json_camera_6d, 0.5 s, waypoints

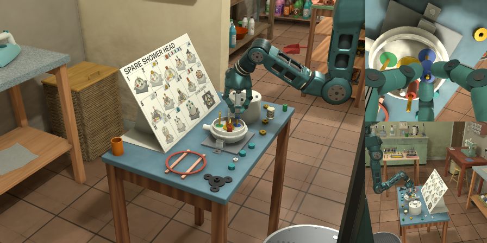R 193 -39 1423, 3 88 48, 81 26 -52, 12, tips 0 -13 152, 13 8 152, -12 7 152. Base. Camera 766, -2 -88 -48
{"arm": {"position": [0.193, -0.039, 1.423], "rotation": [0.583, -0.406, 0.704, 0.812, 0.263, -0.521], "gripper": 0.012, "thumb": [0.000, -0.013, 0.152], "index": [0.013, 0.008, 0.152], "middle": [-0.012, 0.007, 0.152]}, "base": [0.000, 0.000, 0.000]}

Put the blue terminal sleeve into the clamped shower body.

{"arm": {"position": [0.193, -0.013, 1.437], "rotation": [0.583, -0.405, 0.704, 0.812, 0.263, -0.521], "gripper": 0.000, "thumb": [0.001, -0.004, 0.147], "index": [-0.001, -0.001, 0.144], "middle": [0.001, 0.002, 0.146]}, "base": [0.000, 0.000, 0.000]}
